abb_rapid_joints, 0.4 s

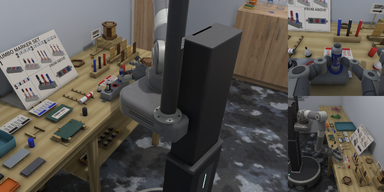R joints 46 64 -6 120 -32 -88 114, 544 -258 883, 91 15 -38, 17 -98 2, 19, tips 0 -22 176, 30 103 172, 0 20 178, -30 103 172. Torso joints 862. Camera -494 801 1717, 53 -64 -55, -75 -66 4
MoveAbsJ [46.3,64.2,-5.8,119.8,-32.5,-88.4,114.3], vmax, fine, tool0;
g_MoveTo 18.5;
Set_thumb [0.0,-21.8,175.8];
Set_index [30.3,102.8,172.3];
Set_middle [0.0,20.0,177.6];
Set_ring [-30.3,102.9,172.2];
Set_torso [862.1];

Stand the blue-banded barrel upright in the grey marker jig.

MoveAbsJ [46.7,66.3,-5.5,118.4,-32.1,-88.6,113.6], vmax, fine, tool0;
g_MoveTo 3.8;
Set_thumb [0.0,-17.8,174.2];
Set_index [30.3,102.5,172.4];
Set_middle [0.0,13.9,175.3];
Set_ring [-30.3,102.6,172.4];
